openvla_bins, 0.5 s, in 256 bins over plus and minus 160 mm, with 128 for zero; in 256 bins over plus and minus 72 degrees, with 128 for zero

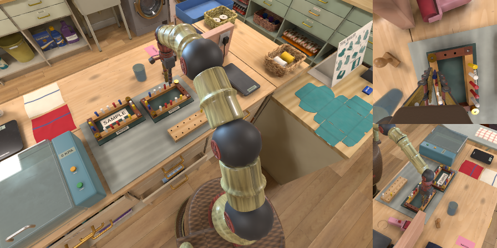R -99 -257 1015, -1 50 86, 46 77 -44, 10. Camera 841, 0 -50 -86

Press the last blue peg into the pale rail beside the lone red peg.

128 134 139 128 128 128 1
